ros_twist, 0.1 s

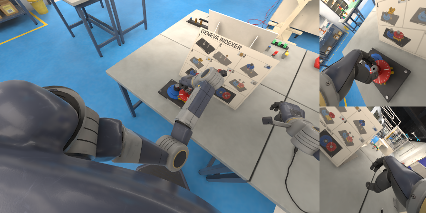R 550 -328 136, 34 -9 -94, 94 2 34, 43, tips 15 18 124, 24 76 125, 6 76 125, -10 40 66, -22 39 60. L 549 72 94, -1 0 -100, -63 -78 1, 20, tips 16 -30 124, 24 -65 125, 6 -64 124, -10 -40 60, -21 -41 54. Camera 93 26 662, 45 22 -86, 43 -90 0

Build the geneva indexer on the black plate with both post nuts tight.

right_twist: {linear: {x: 0.001, y: 0.002, z: 0.000}, angular: {x: 0.00, y: 0.00, z: 0.00}}
right_gripper: {position: 0.043}
right_thumb: {thumb_x: 0.000, thumb_y: 0.000, thumb_z: 0.000}
right_index: {index_x: 0.000, index_y: 0.000, index_z: 0.000}
right_middle: {middle_x: 0.000, middle_y: 0.000, middle_z: 0.000}
right_ring: {ring_x: 0.000, ring_y: 0.000, ring_z: 0.000}
right_little: {little_x: 0.000, little_y: 0.000, little_z: 0.000}
left_twist: {linear: {x: -0.002, y: 0.004, z: 0.001}, angular: {x: 0.00, y: 0.08, z: -1.96}}
left_gripper: {position: 0.005}
left_thumb: {thumb_x: 0.000, thumb_y: 0.021, thumb_z: 0.011}
left_index: {index_x: -0.001, index_y: -0.010, index_z: 0.010}
left_middle: {middle_x: -0.007, middle_y: -0.016, middle_z: 0.008}
left_ring: {ring_x: 0.001, ring_y: -0.011, ring_z: -0.014}
left_little: {little_x: -0.006, little_y: 0.003, little_z: -0.014}
